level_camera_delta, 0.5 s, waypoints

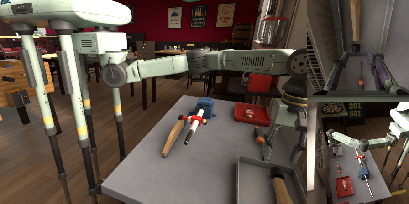R 347 307 389, -1 100 0, -90 -1 43, 48. Base. Camera 1177, 0 36 93, 100 1 0

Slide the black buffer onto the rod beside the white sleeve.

R505556496499499499500 B500500500
